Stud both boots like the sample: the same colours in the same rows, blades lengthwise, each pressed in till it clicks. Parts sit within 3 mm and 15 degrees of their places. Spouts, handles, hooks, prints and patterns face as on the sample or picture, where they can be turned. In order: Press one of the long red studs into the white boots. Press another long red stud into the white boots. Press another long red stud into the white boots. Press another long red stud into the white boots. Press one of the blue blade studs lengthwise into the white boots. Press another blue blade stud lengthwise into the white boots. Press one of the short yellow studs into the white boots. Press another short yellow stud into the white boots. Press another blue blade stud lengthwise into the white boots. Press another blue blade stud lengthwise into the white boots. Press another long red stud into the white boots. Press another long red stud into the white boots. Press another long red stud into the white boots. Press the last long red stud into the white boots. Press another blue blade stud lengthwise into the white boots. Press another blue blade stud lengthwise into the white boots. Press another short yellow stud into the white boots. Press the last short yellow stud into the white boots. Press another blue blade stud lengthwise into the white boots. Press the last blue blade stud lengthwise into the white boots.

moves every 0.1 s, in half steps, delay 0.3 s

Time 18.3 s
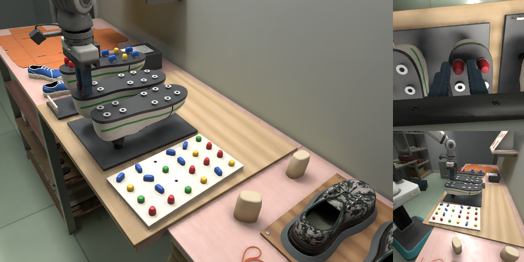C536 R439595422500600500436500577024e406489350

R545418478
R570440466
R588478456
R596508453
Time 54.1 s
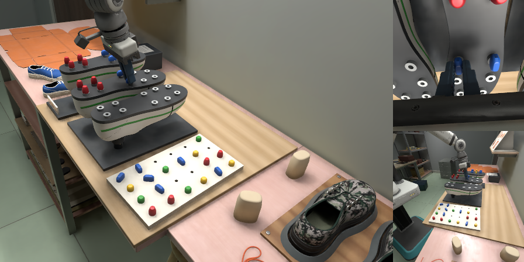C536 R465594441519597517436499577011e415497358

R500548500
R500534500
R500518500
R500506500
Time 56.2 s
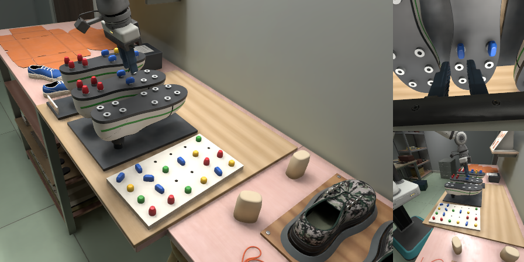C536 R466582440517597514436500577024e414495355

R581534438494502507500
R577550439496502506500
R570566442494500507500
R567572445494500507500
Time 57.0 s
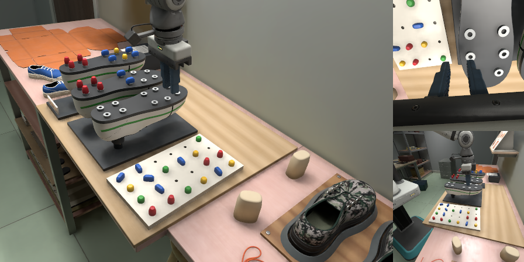C536 R496588416507600506436500577024e431500350

R544584465494500507500
R535576469496500506500
R524554480
R514534488498500501500
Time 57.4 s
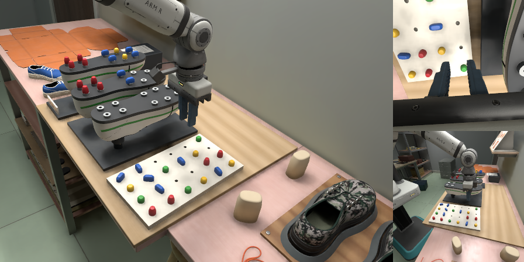C536 R508606408503600503436500577024e442509352

R507516495
hold
hold
hold
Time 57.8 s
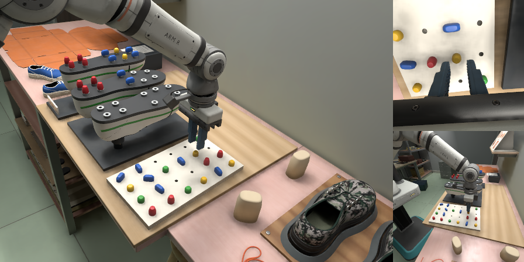C536 R514618403500600500436500577024e449517353

hold
R499518498
R499536498
R499538498
R500522500
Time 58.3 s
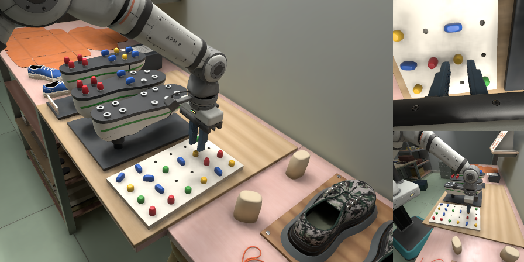C536 R514619403500600500436500577024e449517353

R500508500
hold
hold
R497498499500500500476
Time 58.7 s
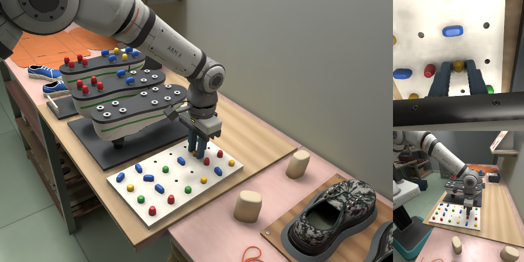C536 R514625403500600500436500577024e451520354

hold
R500500500
hold
R500498500
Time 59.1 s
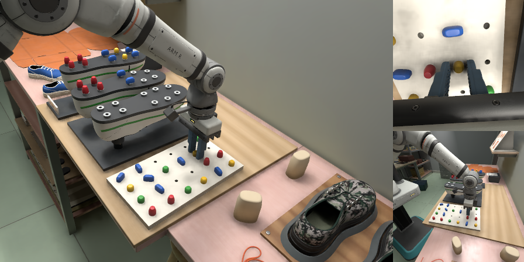C536 R514625403500600500436500577019e451520354

R500486500
R500466500
R496436506
R490412513
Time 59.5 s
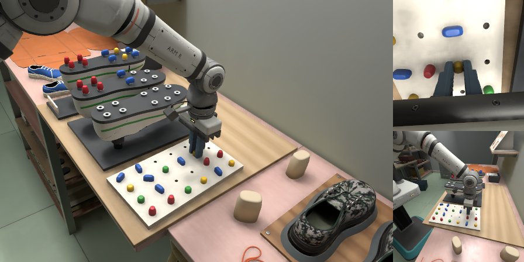C536 R514625403500600500436500577014e451520354

R477400524
R467402537
R455414550
R446426560
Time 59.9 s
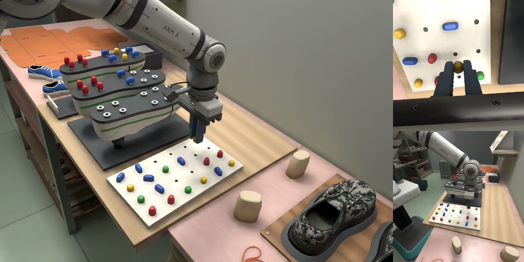C536 R513611404500600500436500577014e448515352

R439442569
R433454576
R429468580
R427476581
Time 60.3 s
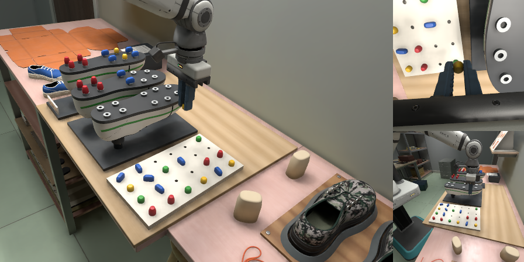C536 R503594415500600500436500577014e440508354

R427484583
R427492583
R426498583
R425502582
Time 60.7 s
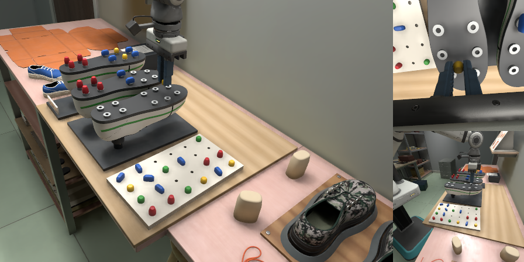C536 R488587431500600500436500577014e432508360

R431506575
R440506567
R459504549
R473504530
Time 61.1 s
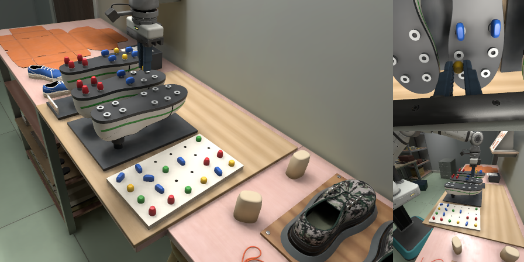C536 R472587448500600500436500577014e426512369

R488500513
hold
R499500498
hold
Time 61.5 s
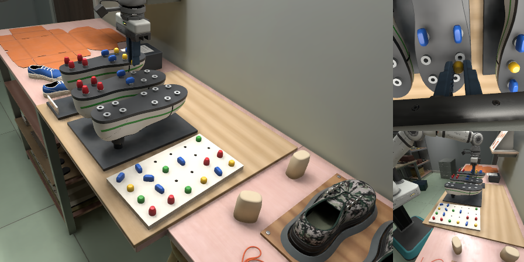C536 R464588458500600500436500577014e422517376

hold
hold
R502512499
R500524500
R500526500
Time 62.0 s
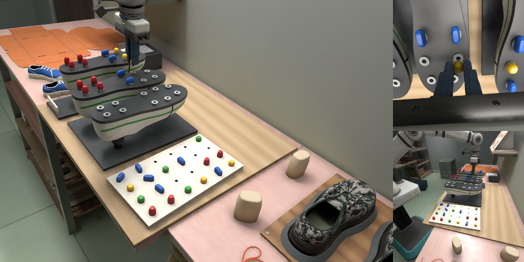C536 R464588458500600500436500577014e422517376

R500518500
R500514500
R500516500
R500518500
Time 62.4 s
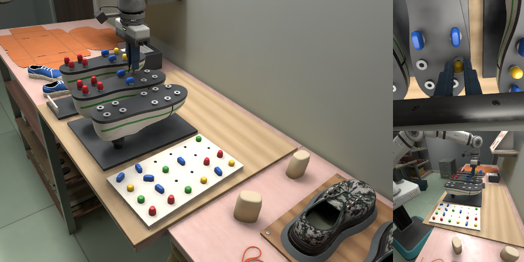C536 R464592458500600500436500577014e422518376

R500520500
R500528500
R500538500
R500548500
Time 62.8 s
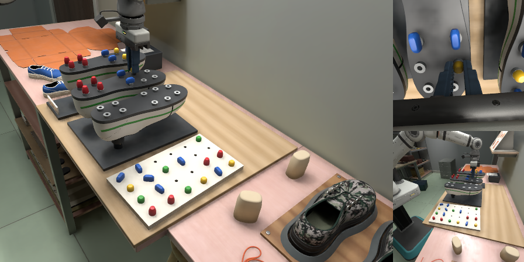C536 R464594458500600501436499577014e423519377

R500554500
hold
R500552500
R500536500
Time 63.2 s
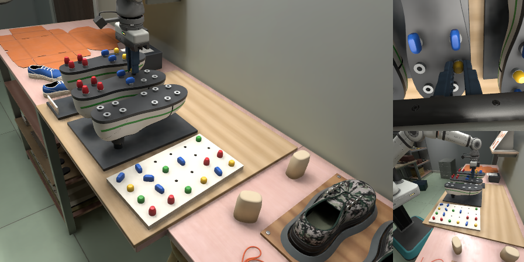C536 R464594458501600502436499577014e423519377

R502520499
R502508499
R502498499
R500496500
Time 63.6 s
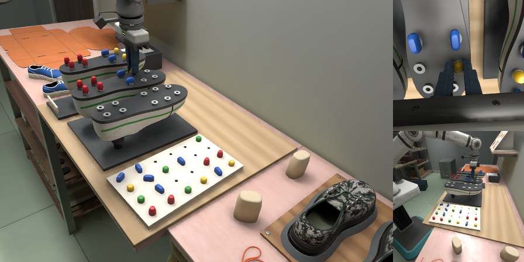C536 R464594458501600501436500577014e422519377

hold
hold
R500496500500500500510
hold
hold
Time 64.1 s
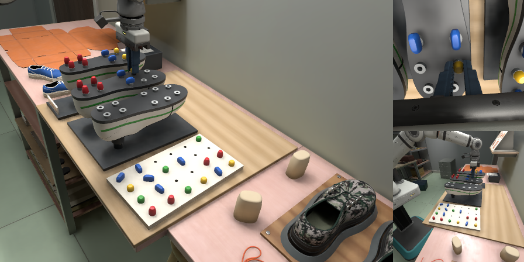C536 R464594457500600500436500577014e422519376

hold
R500494500
R500480500
R501456493
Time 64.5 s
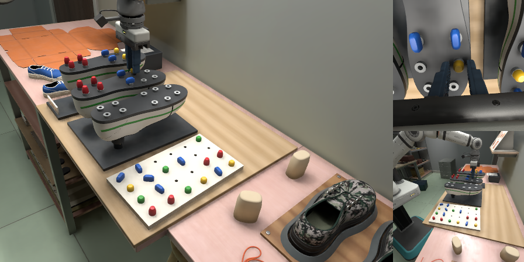C536 R464594458500600500436500577024e422519376

R503430480
R505420457
R509428430
R511450409
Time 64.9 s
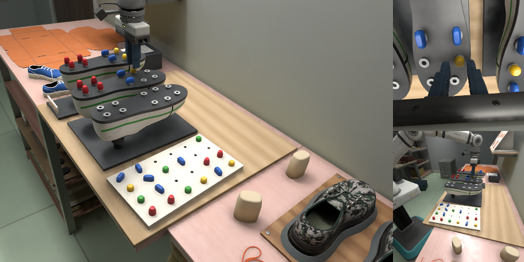C536 R464588457500600500436500577024e422517376

R513474398
R513496393
R515512391
R513524393
